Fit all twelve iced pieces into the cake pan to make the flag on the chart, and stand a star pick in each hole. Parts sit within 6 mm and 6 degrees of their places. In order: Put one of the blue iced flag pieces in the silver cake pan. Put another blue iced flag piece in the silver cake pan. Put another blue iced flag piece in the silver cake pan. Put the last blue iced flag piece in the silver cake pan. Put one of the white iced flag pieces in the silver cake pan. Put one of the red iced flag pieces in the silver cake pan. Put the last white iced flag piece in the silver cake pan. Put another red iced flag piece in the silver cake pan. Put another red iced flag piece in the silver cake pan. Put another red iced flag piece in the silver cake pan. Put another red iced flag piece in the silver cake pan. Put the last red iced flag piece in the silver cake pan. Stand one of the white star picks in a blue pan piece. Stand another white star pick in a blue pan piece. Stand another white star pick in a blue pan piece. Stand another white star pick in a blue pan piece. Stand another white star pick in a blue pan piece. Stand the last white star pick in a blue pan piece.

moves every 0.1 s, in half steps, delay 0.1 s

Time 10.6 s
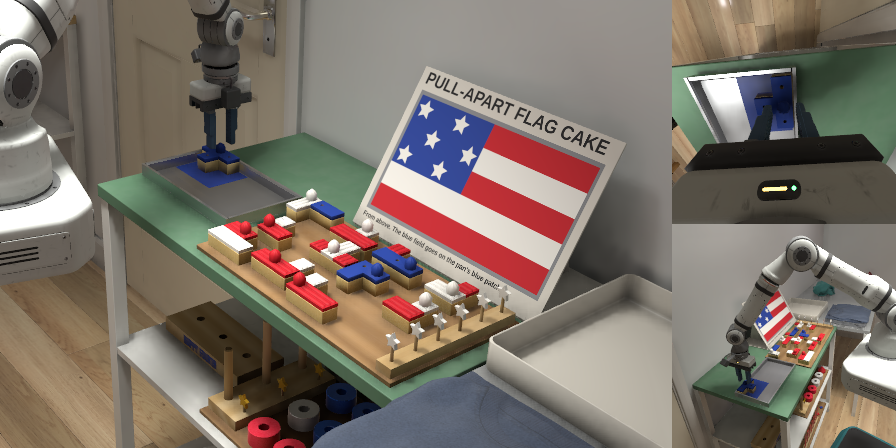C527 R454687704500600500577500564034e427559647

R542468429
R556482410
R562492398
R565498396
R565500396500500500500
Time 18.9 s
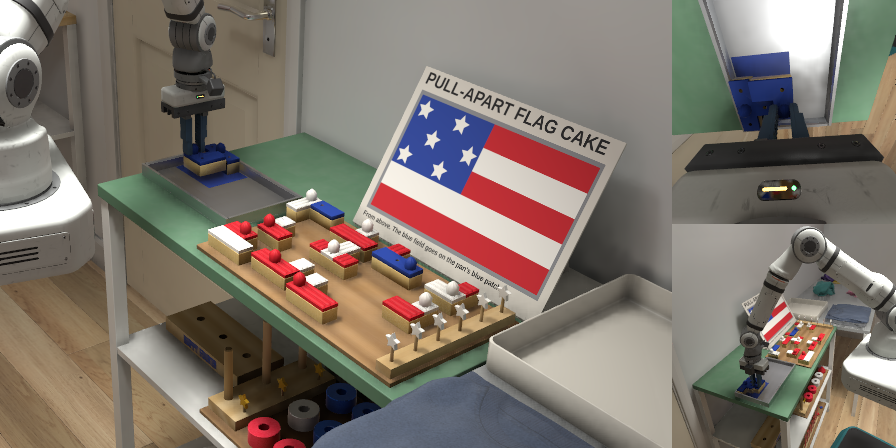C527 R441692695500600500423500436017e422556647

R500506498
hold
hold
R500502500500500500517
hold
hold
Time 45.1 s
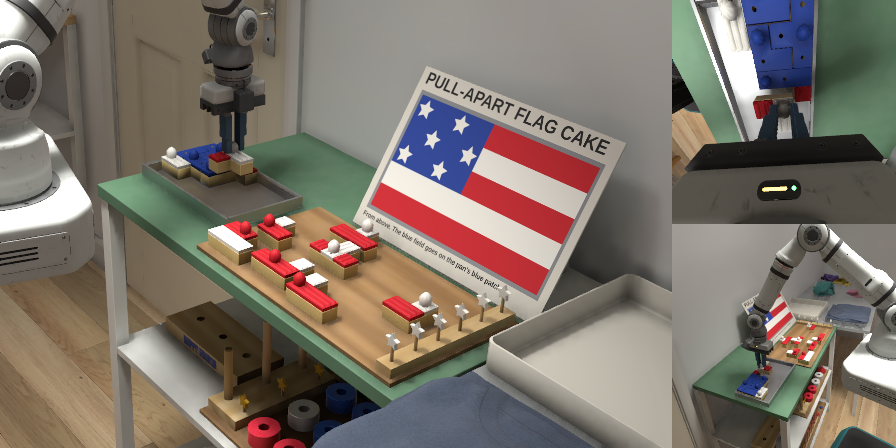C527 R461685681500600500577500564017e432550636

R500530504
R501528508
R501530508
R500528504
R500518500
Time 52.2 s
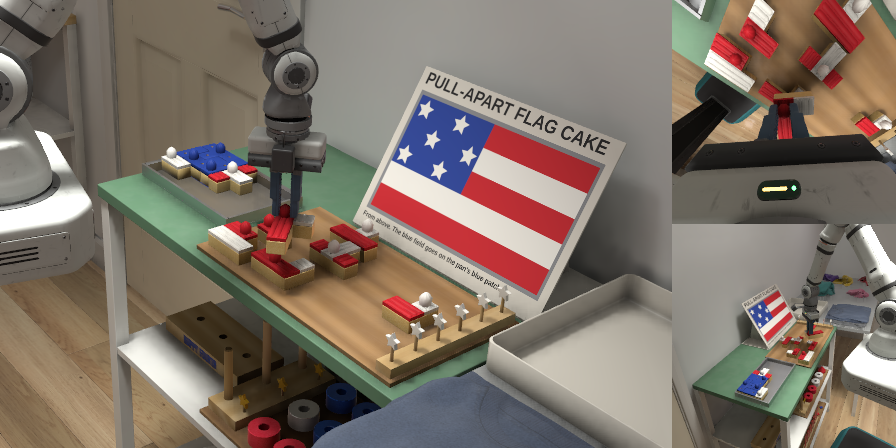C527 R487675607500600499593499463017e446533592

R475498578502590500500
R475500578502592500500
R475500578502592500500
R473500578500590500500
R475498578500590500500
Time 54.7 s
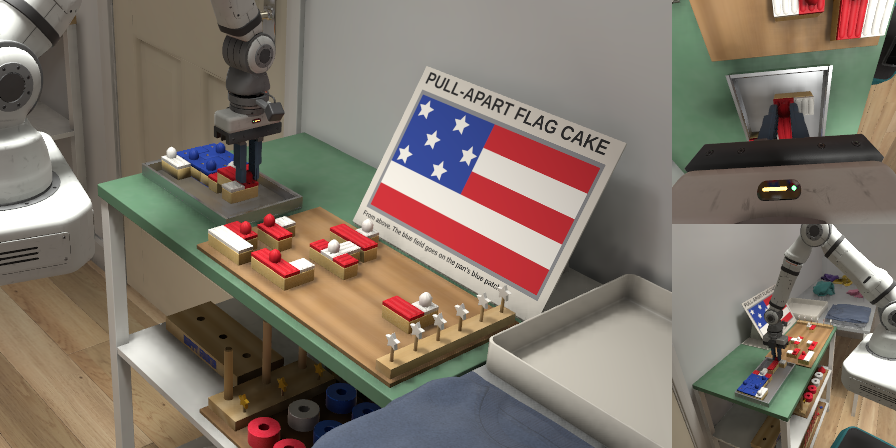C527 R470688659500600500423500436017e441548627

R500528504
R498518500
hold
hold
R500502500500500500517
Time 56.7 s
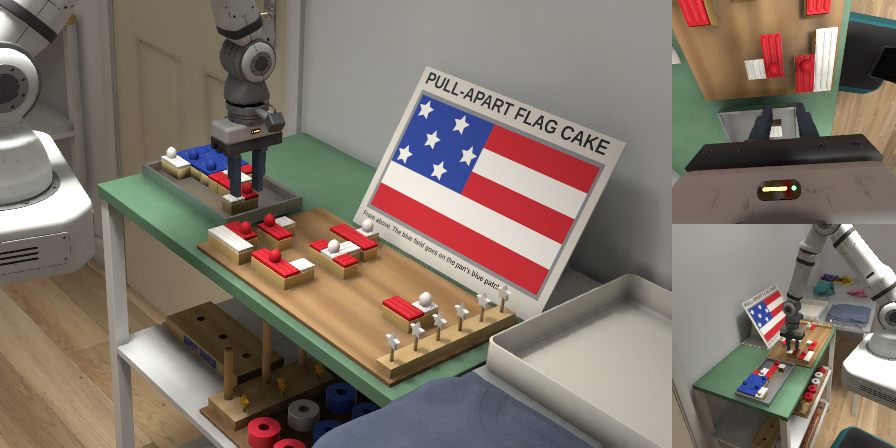C527 R472683631500600500423500436034e443538610

R503512430
R501516454
R500516476
hold
hold
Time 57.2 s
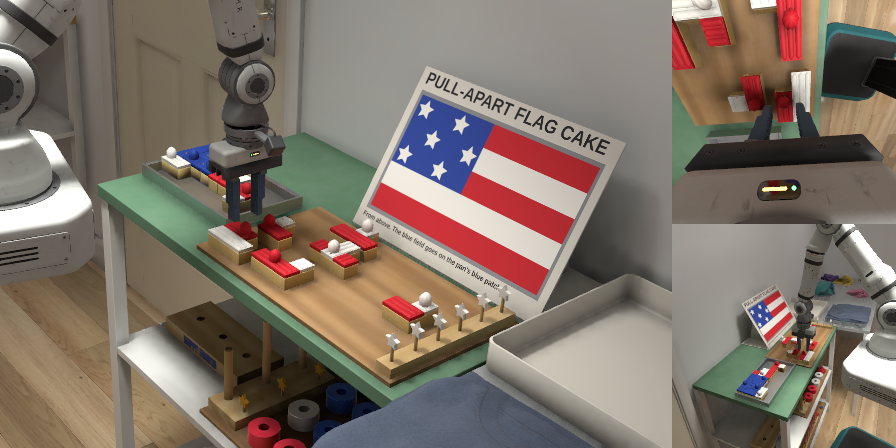C527 R472686620500600500423500436034e447539605

hold
hold
R502516500
R502532500
R500534500
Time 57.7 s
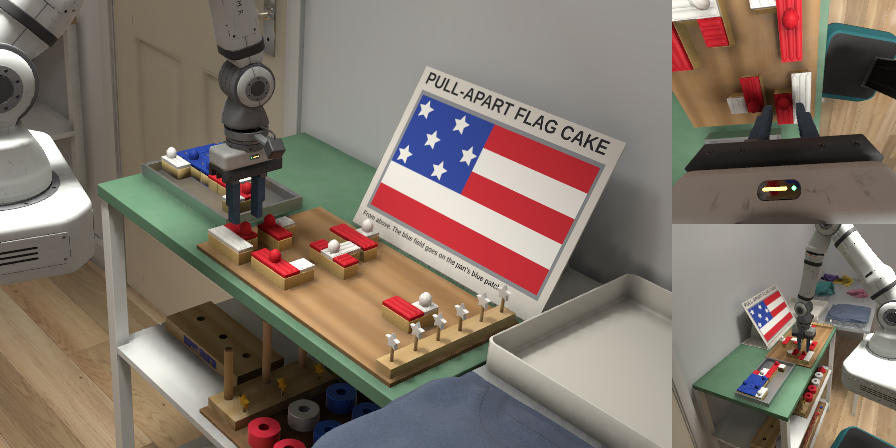C527 R472689620500600500423500436034e450541606

R500524500
R500512500
hold
R500500500
hold
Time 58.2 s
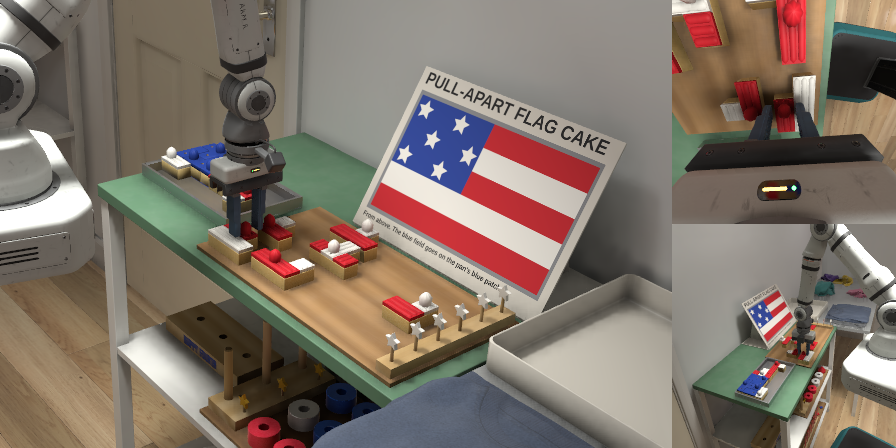C527 R472693620500600500423500436034e452544608

R500500500500502500466
R500500500
hold
hold
hold
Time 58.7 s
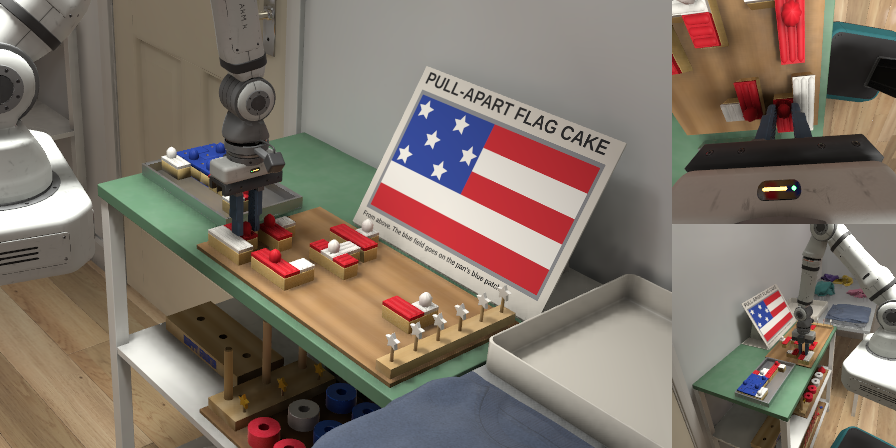C527 R472693620500600500423500437017e452544608

hold
R500496500
R500480500
R500460500
R500440500
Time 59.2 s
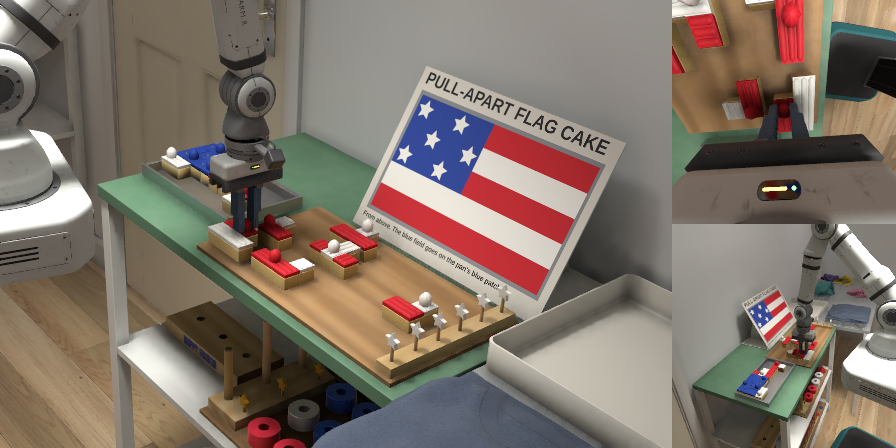C527 R473689620500600500423500437017e449541606

R498432500500496500500
R493440510500474502500
R485458523500450502500
R480476533500430500500
R476486540500416500500
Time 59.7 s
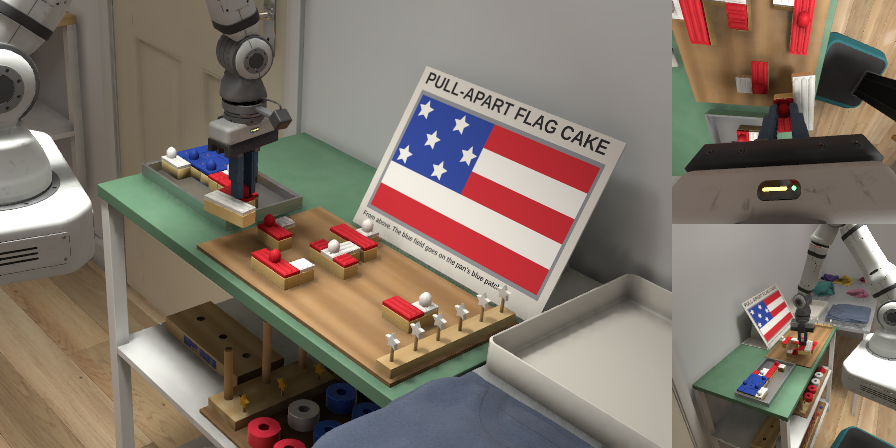C527 R469675625500600500453500412017e438532603

R477492542500410500500
R477494544500408500500
R475498544500406502500
R475498544500406502500
R475500542500408500500
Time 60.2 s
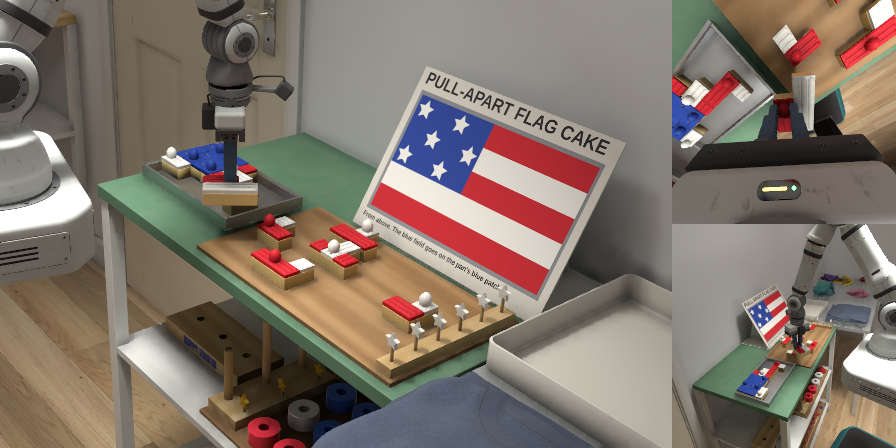C527 R463675635500600499526500403017e434532609

R475500542502408500500
R475500544502406502500
R477500544500406502500
R475500544500406500500
R475500544500408500500
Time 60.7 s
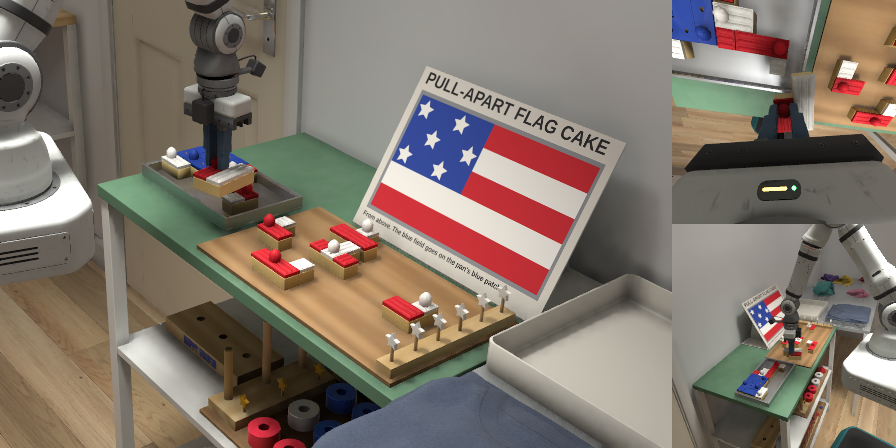C527 R457675646500600500589500455017e429533615

R475500542500408500500
R477502542500408500500
R477504542502408500500
R477508542502410502500
R478512537500420502500
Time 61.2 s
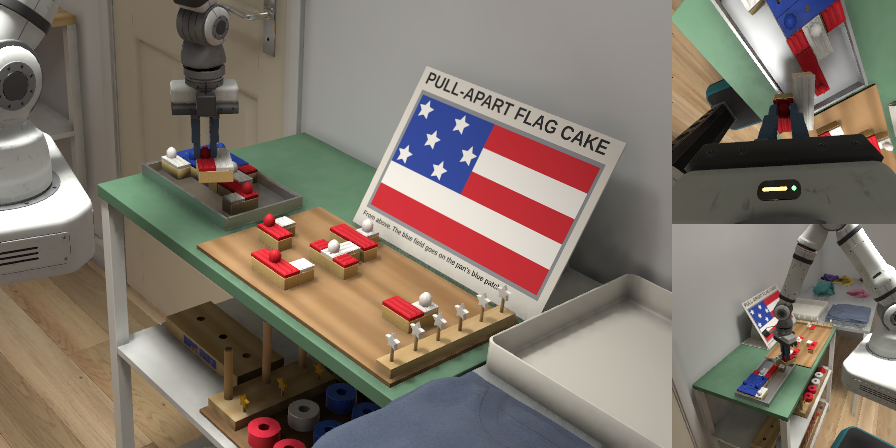C527 R450676657500600500594500535017e426535622

R482516529500436500500
R489516519500460500500
R495514508502480500500
R498508504
R498504500500498500500
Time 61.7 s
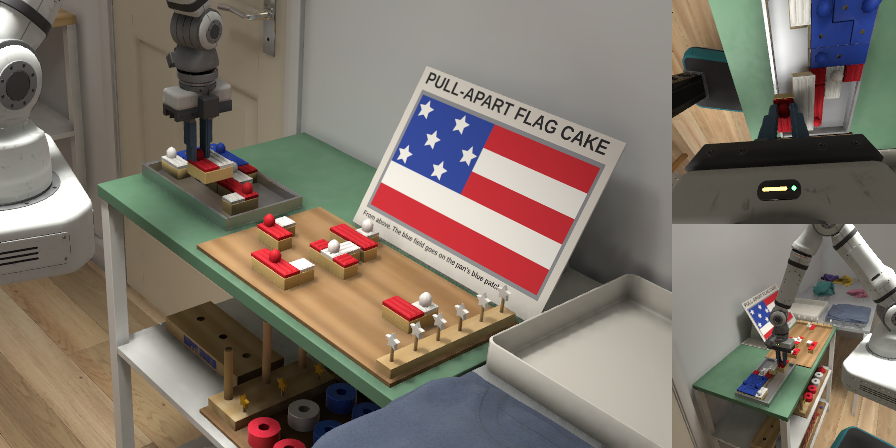C527 R448679662500600500577500564017e425537626

hold
hold
R500516500
R500530500500502500500
R500538502
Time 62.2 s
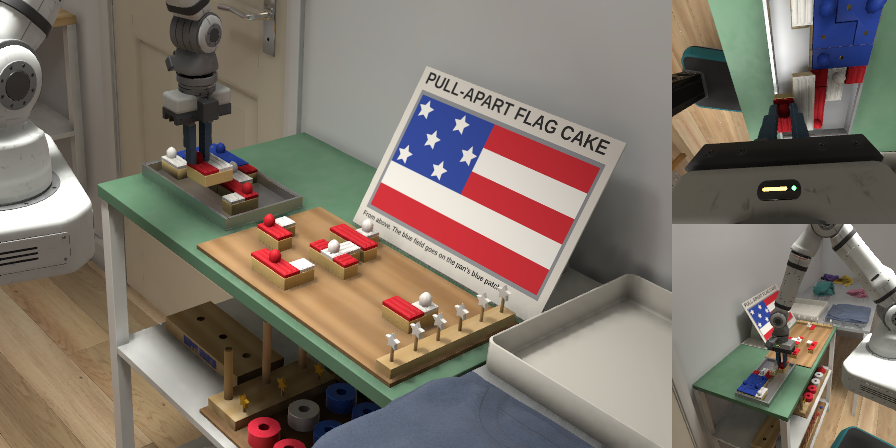C527 R448683662500600500577500564017e427540628

R502534502
R506530500
R508528497
R506530498
R502528498
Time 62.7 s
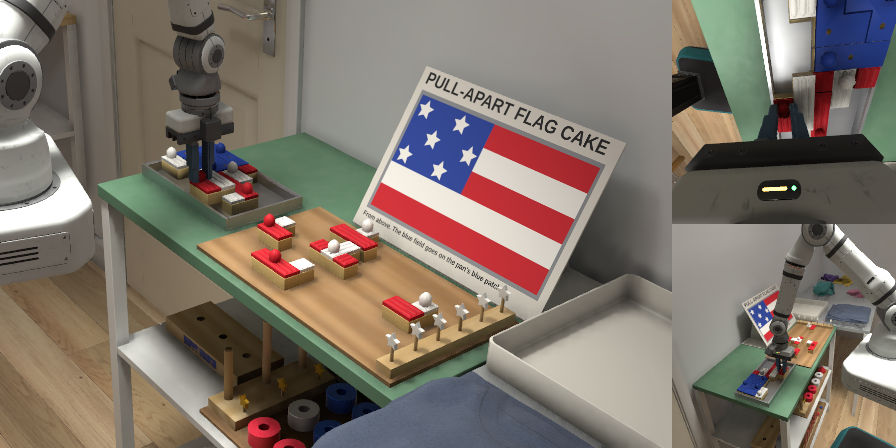C527 R449692662500600500577500564017e430546633

R500518500
hold
hold
R500500500500500500517
hold
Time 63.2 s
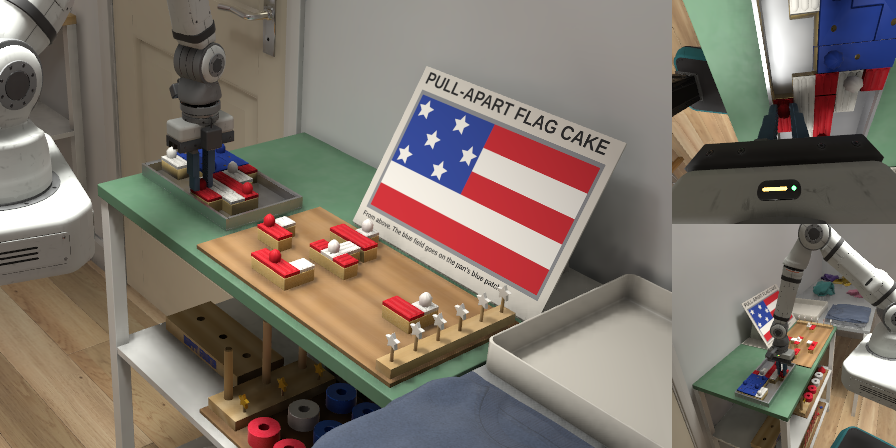C527 R449693662500600500577500564020e431547634

hold
R500500500
R500496500
R500476500
R504454496
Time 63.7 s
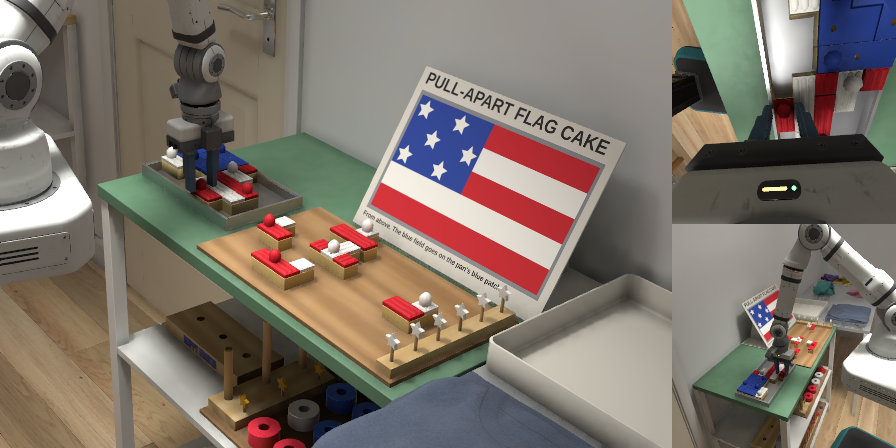C527 R449692662500600500577500564034e431546633

R520448475
R545458451
R568474430
R579488417
R584496410
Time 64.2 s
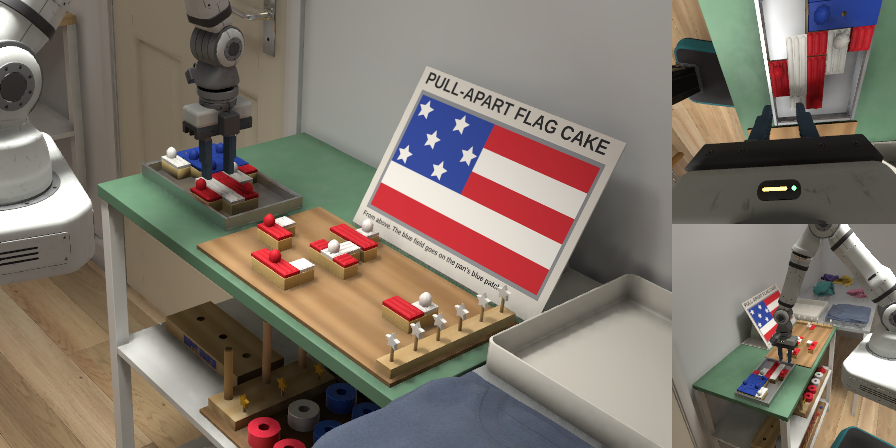C527 R462683649500600500577500564034e436539620

R584500410
R579504417
R568510430
R547516451
R528520468
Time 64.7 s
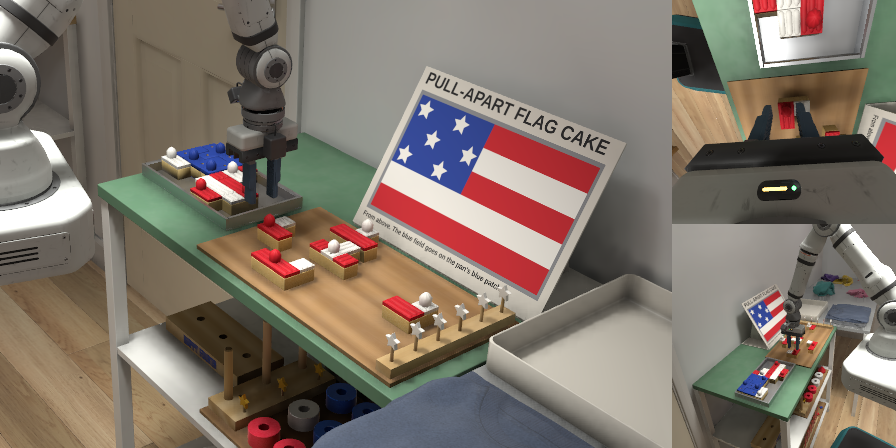C527 R480684629500600500577500564034e448541608

R513514485
R506504496
hold
hold
R500516500
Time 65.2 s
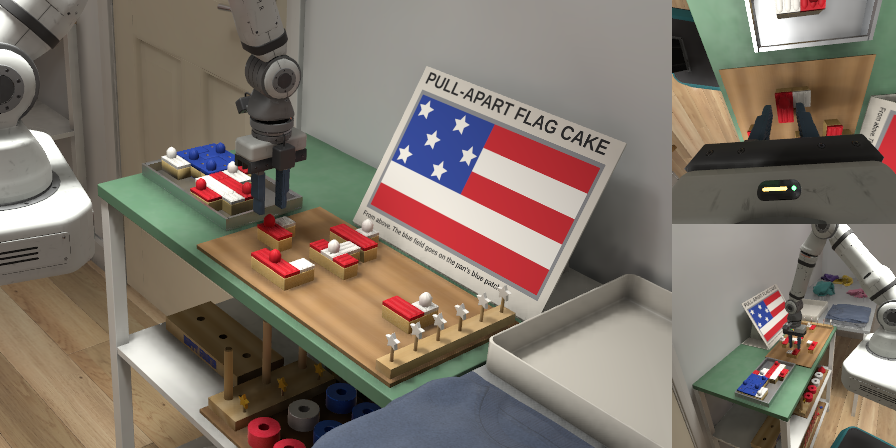C527 R482686628500600500577500564034e450542608

R500532500
R500534500
R500524502
R498512500
hold
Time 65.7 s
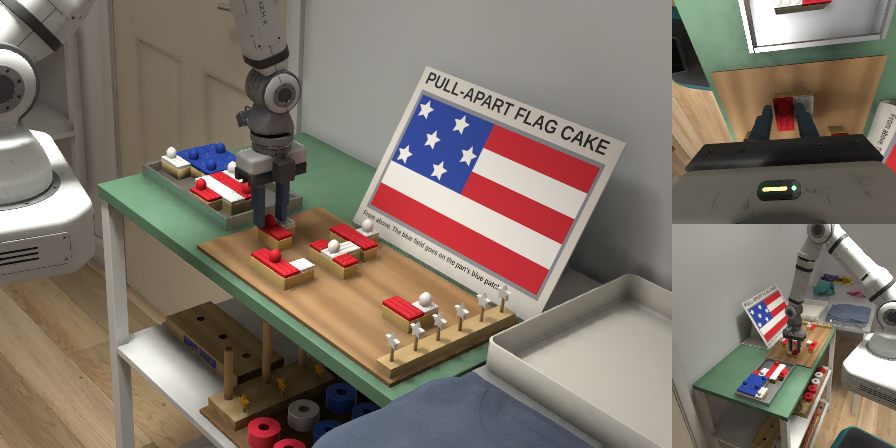C527 R482692628500600500577500564034e454547610

hold
hold
R500500500500500500466
hold
hold
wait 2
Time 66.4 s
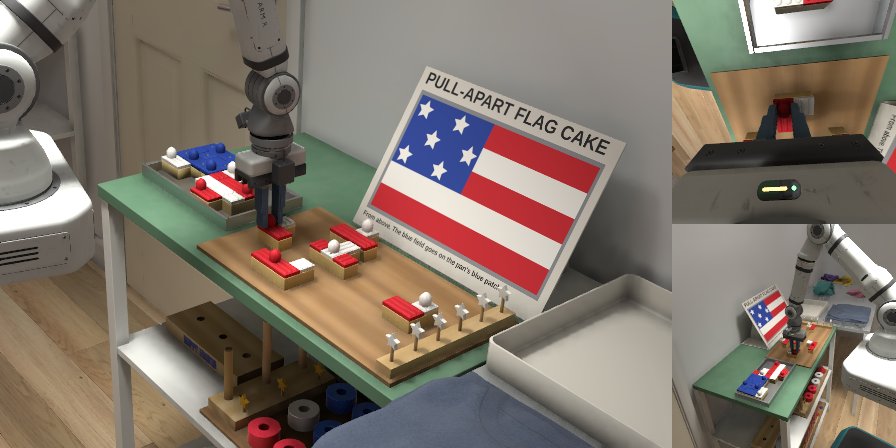C527 R482693628500600500577500564017e454547610

hold
R500490500
R500470500
R500450500
R500434498
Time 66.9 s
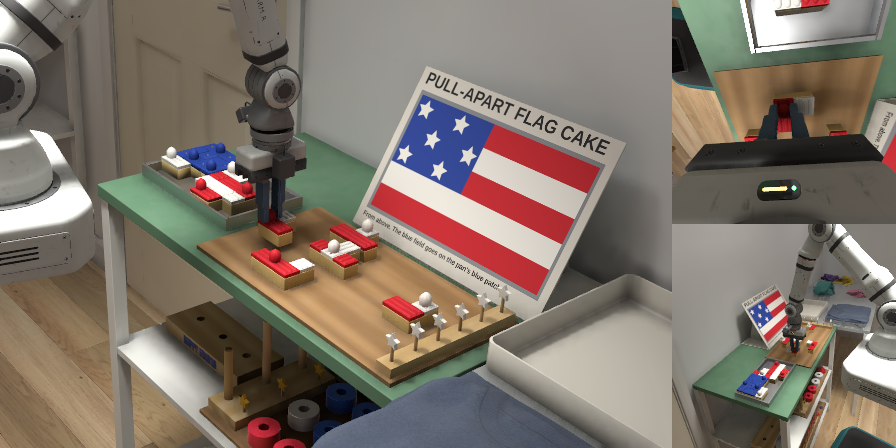C527 R482687628500600500577500564017e450543608

R485432517
R457440547
R431460575
R417480587
R414494592
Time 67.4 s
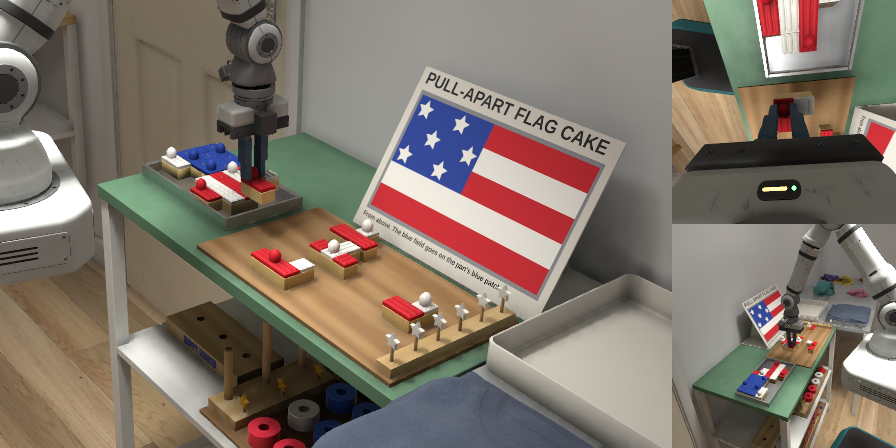C527 R469675641501600499577500564017e436534611

R414500594
R414500594
R414502594
R417506587
R427510579
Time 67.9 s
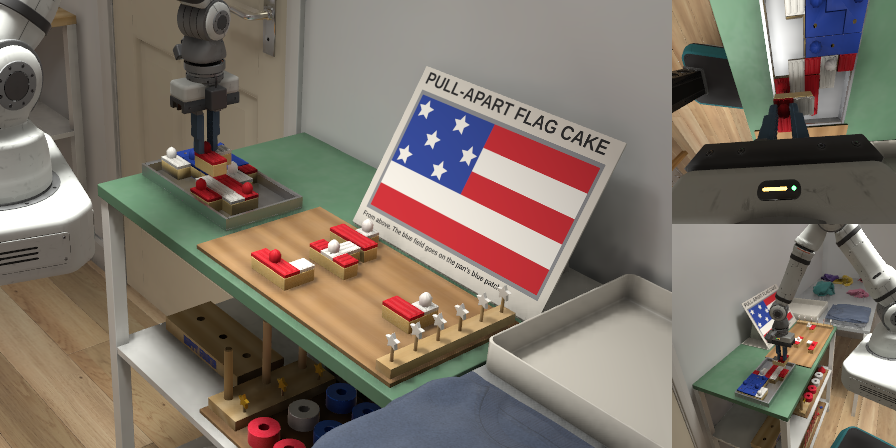C527 R447675664501600499577500564017e423535625

R444518562
R464524538
R483522519
R494512506
R498502502
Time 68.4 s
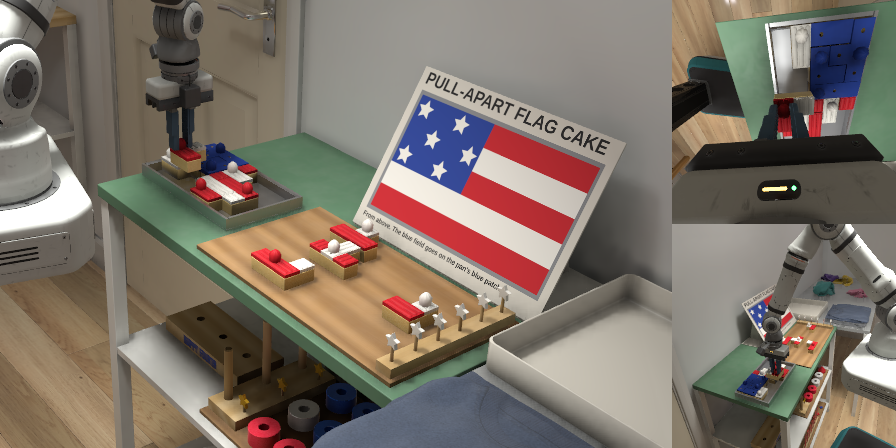C527 R438679673500600500577500564017e419539632

hold
hold
R500516500
R500532500
R500538500
R500534502
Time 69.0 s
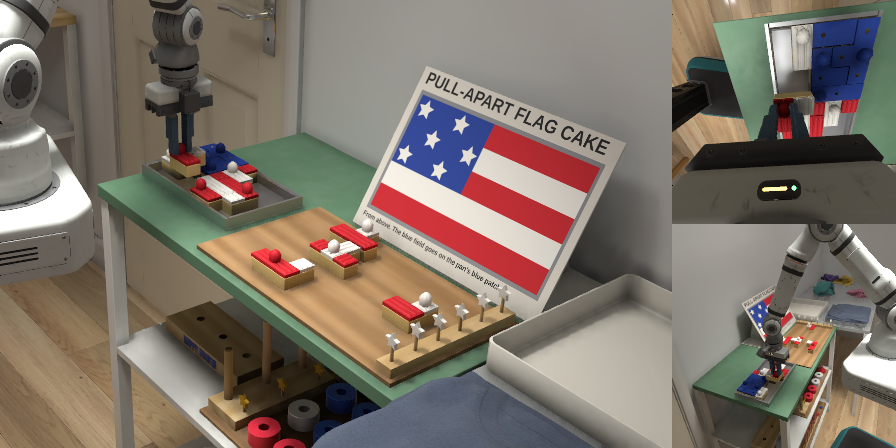C527 R438683673500600500577500564017e420543635

R504530500
R508530499
R508530497
R502528498
R500518500
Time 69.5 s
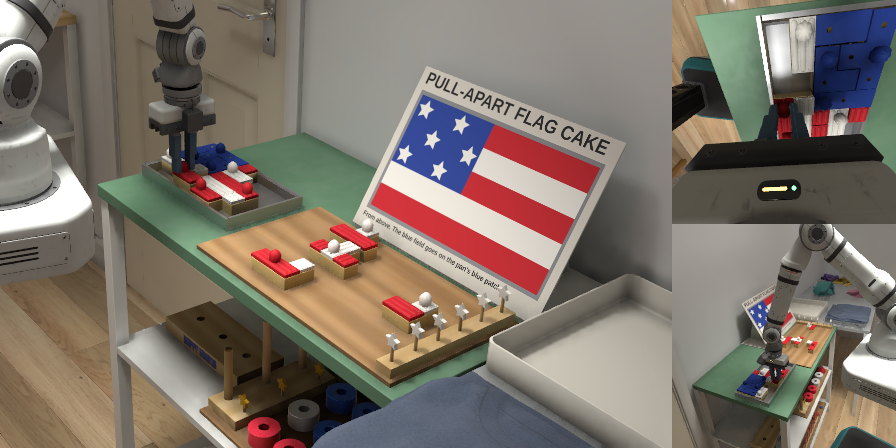C527 R440692673500600500577500564017e424548640

hold
hold
hold
R500500500500500500517
hold
hold
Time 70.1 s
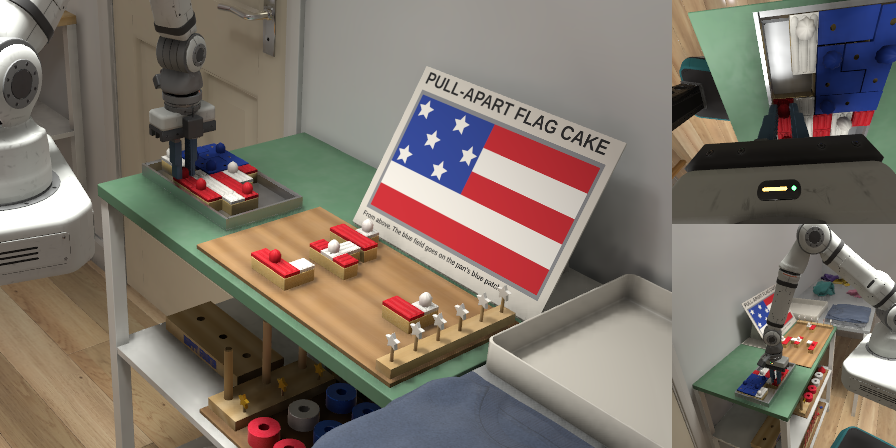C527 R439693673500600500577500564020e424549640

hold
hold
hold
R500486500
R500464500
R509450483
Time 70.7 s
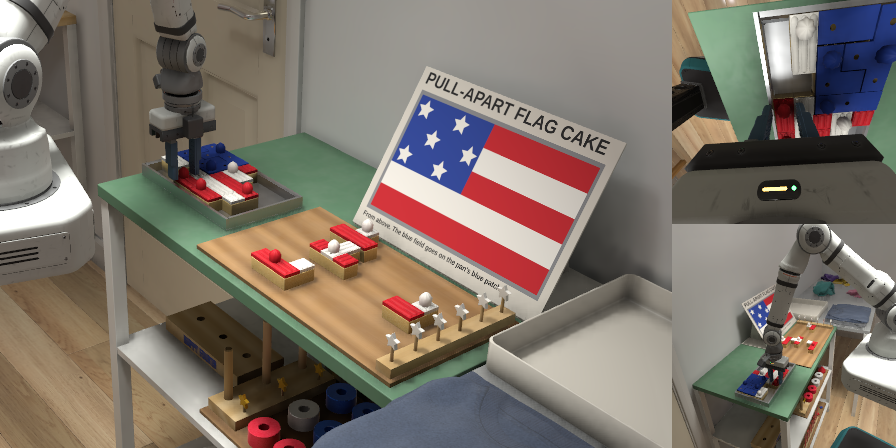C527 R440691673500600500577500564034e423547638

R525452454
R543466425
R558482404
R563494394
R565498390
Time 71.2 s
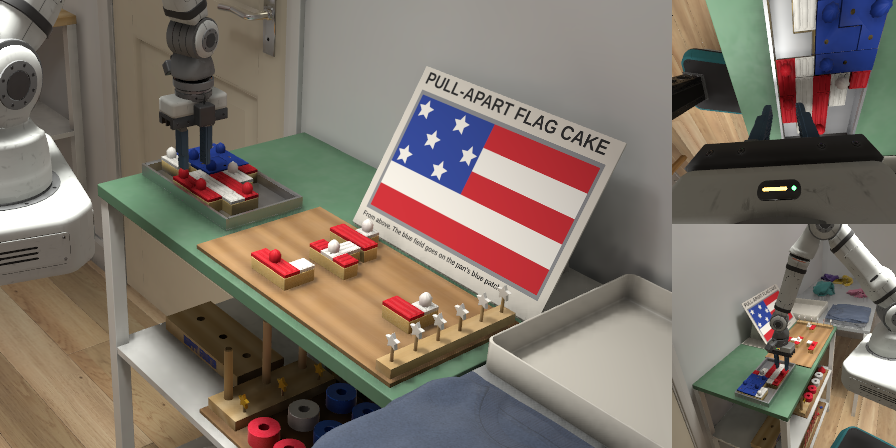C527 R449683657500600500577500564034e430538624

R565500388
R567500387
R567500387
R567500389
R567500387
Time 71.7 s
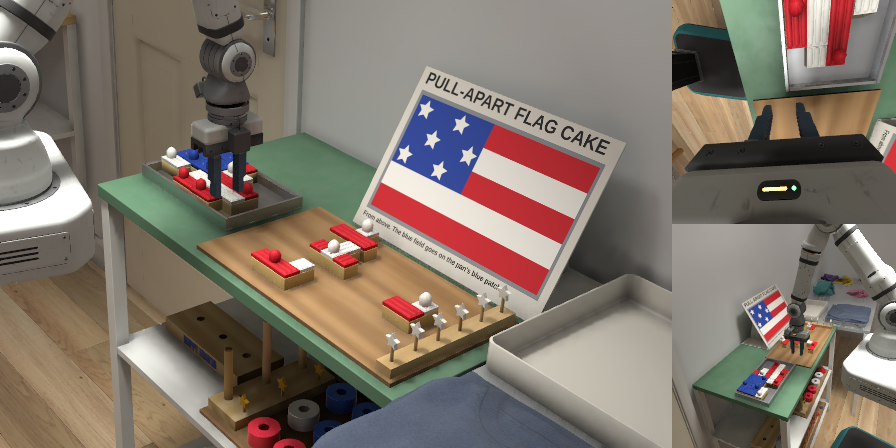C527 R467682628500600500577500564034e443536607

R567500387
R563502394
R556506404
R545512427
R531518452
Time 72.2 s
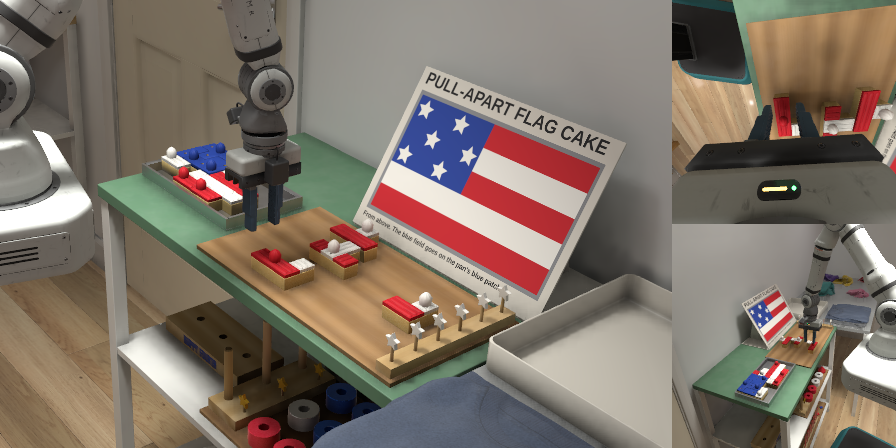C527 R483683602500600500577500563034e452538590

R516518473
R507510490
hold
hold
hold
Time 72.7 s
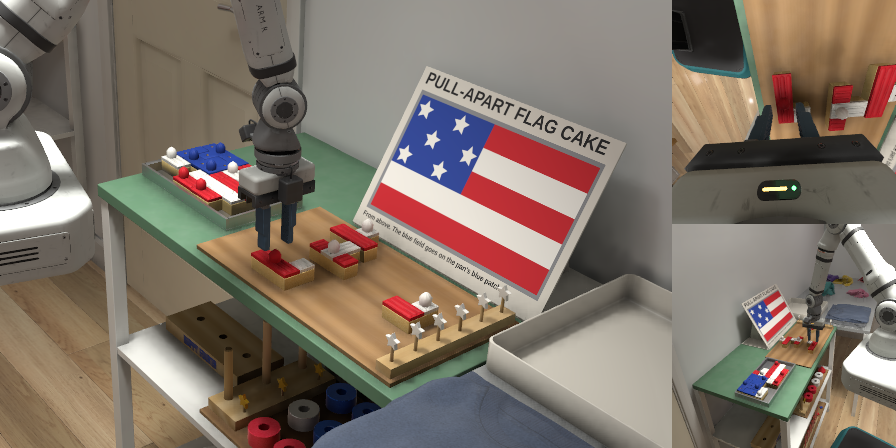C527 R486686597500600500577500564034e455540589

R500516498
R500530498
R500534500
R502524500
R500512500
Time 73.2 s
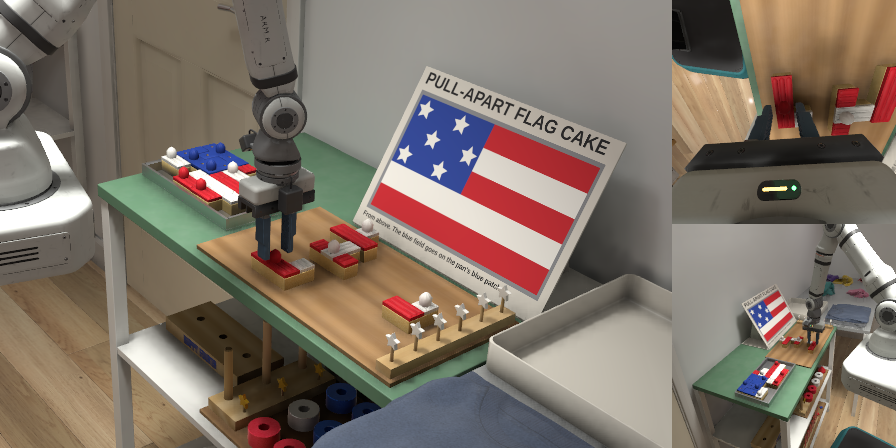C527 R486692597500600500577500564034e460544590

hold
hold
hold
R500500500500500500466
hold
hold
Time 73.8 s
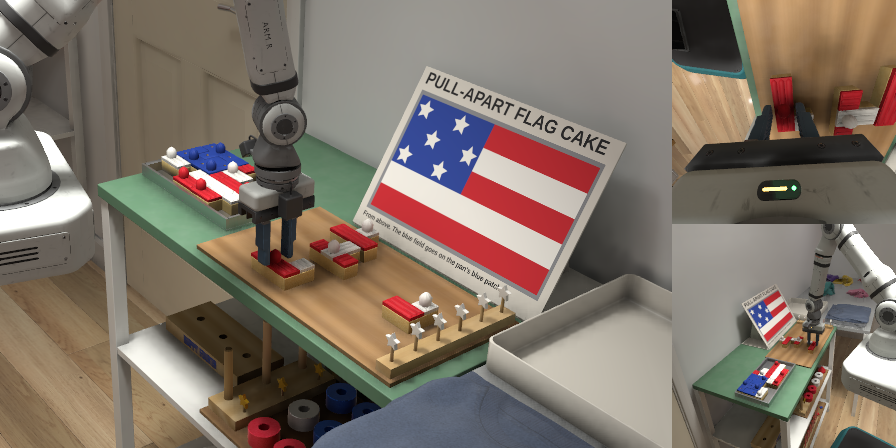C527 R486693597500600500577500564032e460545590

hold
hold
hold
R498488500
R498470500
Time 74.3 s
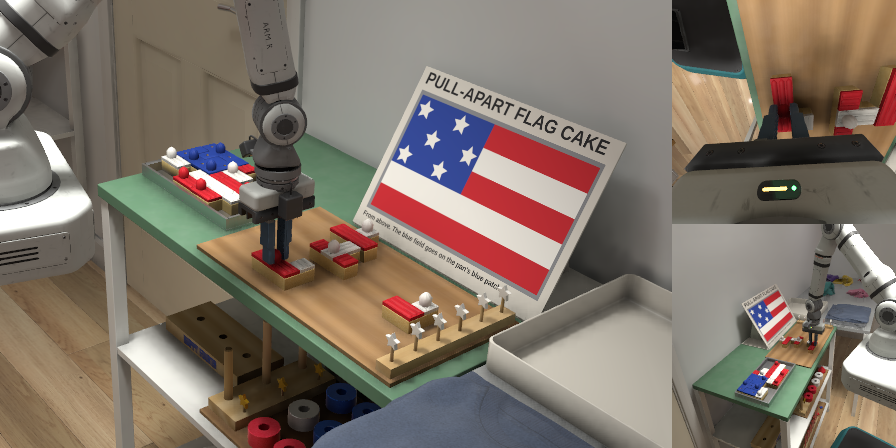C527 R486692597500600500577500564017e460544590

R500450500
R500434500
R487432519
R463440554
R444460588
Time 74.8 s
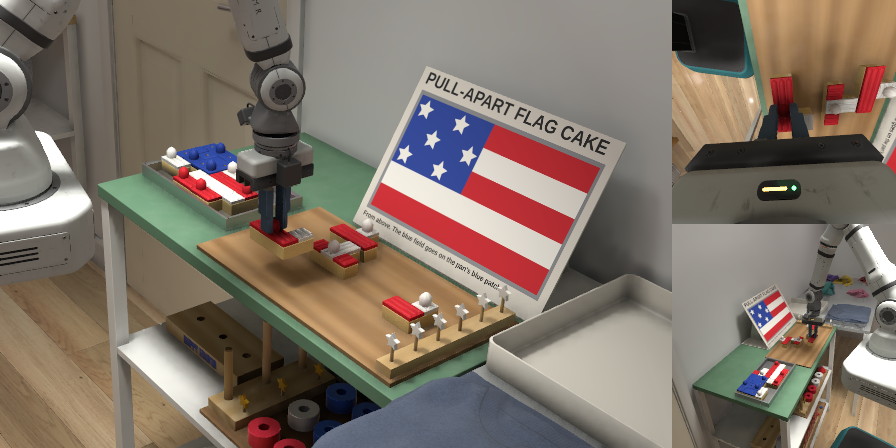C527 R483677602500600500577500563017e446533590

R435480604
R433496609
R433500611
R431500611
R431500609
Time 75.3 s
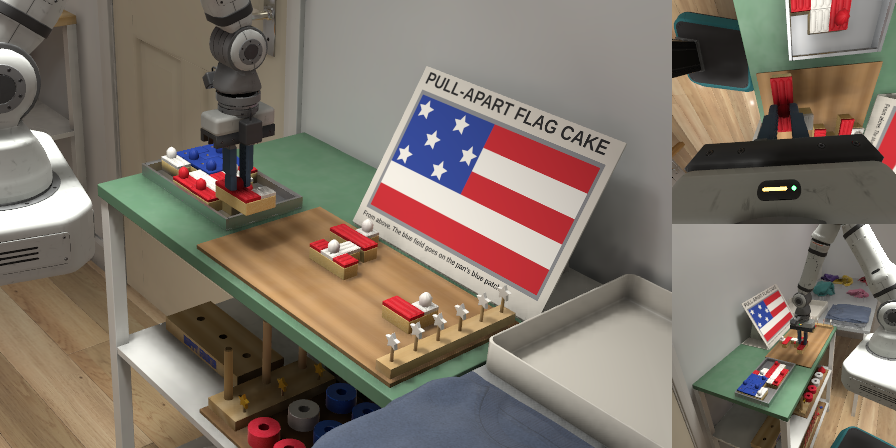C527 R465674629500600499577500564017e434531606

R431502609
R431502611
R429500611
R431500611
R431502611
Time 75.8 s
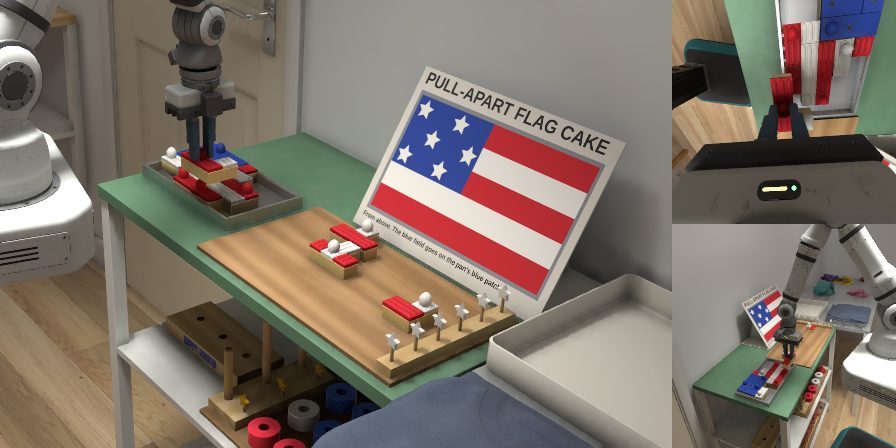C527 R447674657500600499577500564017e423533621

R431502611
R435506604
R442510594
R455518573
R471526546
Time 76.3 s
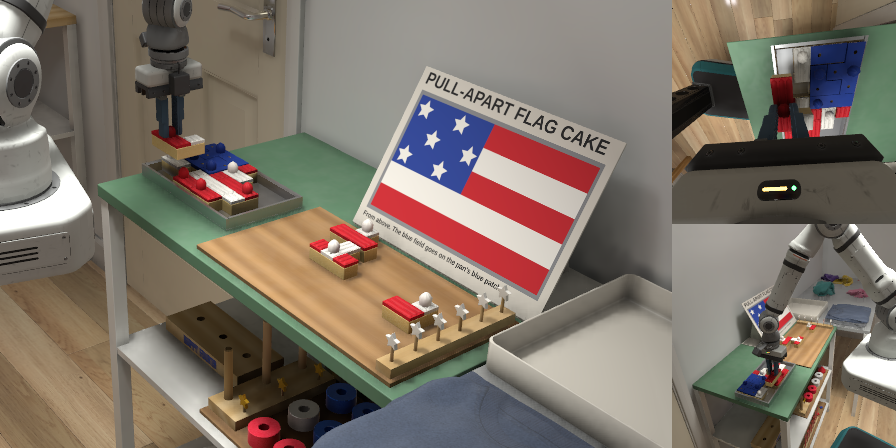C527 R430677683500600499577500564017e414539634

R485522523
R497512508
hold
hold
hold
R500516500
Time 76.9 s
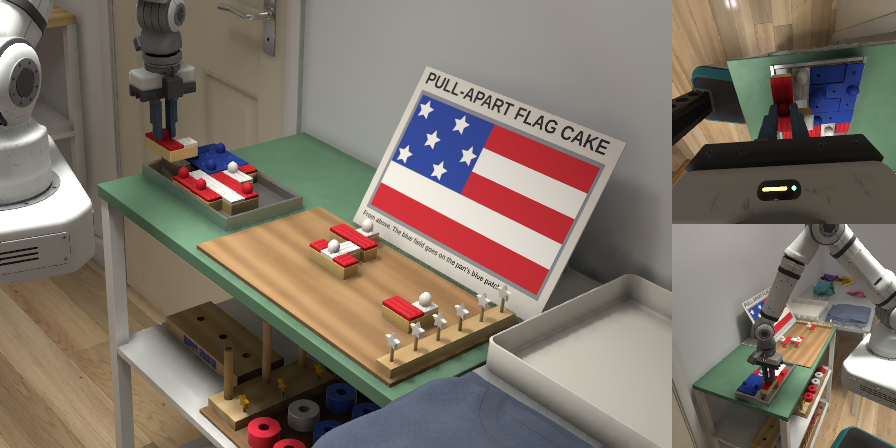C527 R429679685500600500577500564017e413542637

R500532500
R500540500
R500534500
R500520498
R500508500
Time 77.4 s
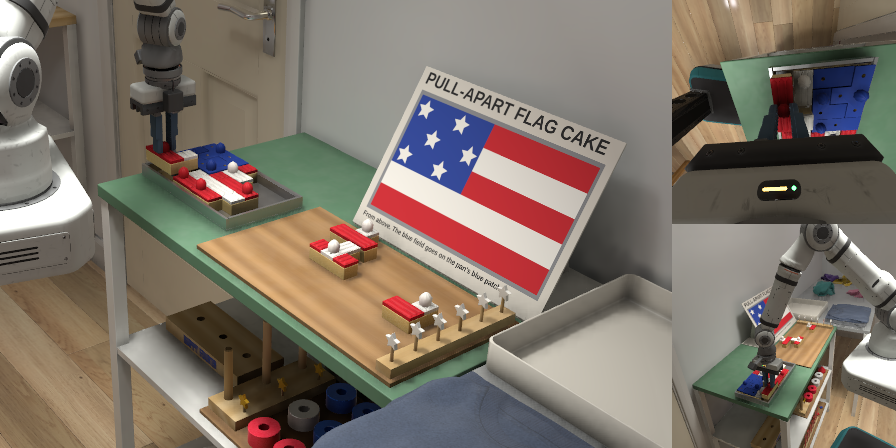C527 R429687684500600500577500564017e415547642

hold
hold
R502508502
R504520504
R504528504
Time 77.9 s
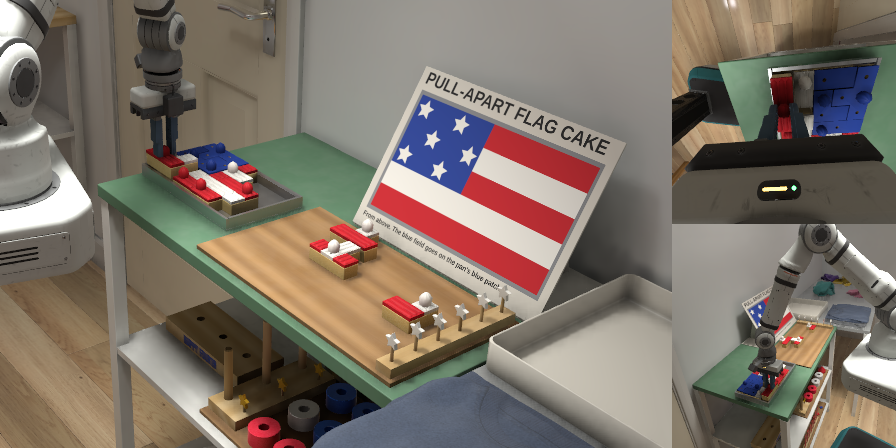C527 R429689685500600500577500564017e416548643

R502528502
R500518500
hold
hold
R500500498500500500517
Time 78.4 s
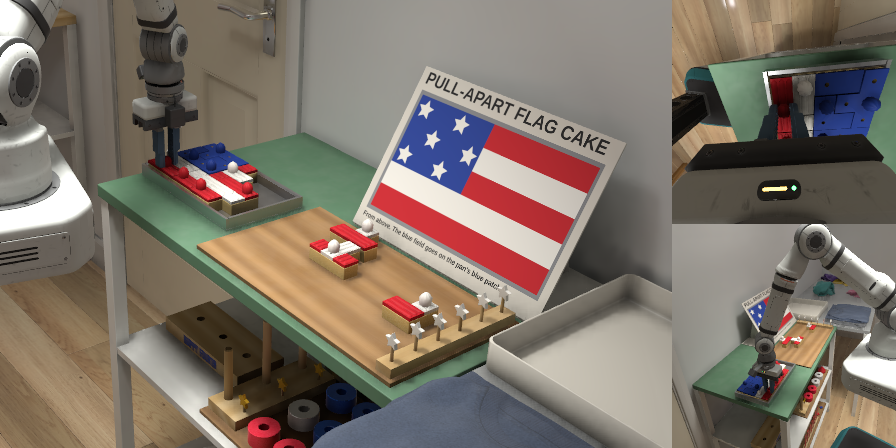C527 R430693685500600500577500564017e416551645

hold
hold
hold
hold
hold
R498486500
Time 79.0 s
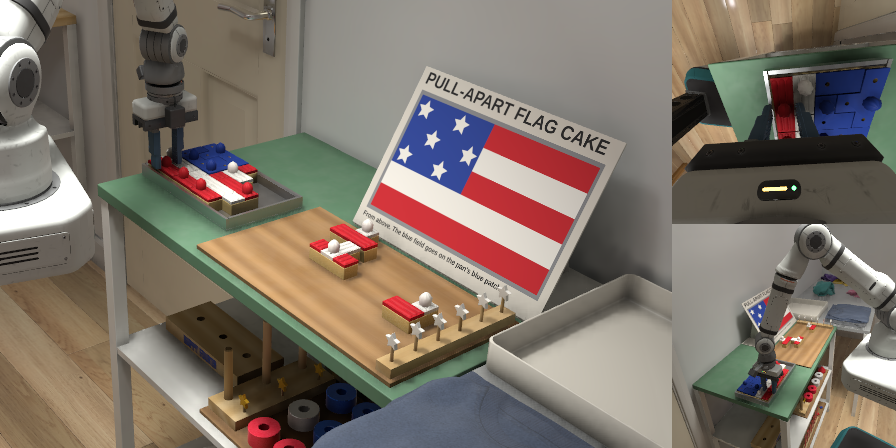C527 R430693685500600500577500564034e416551645

R500464500
R513450491
R541452475
R567466458
R589482444
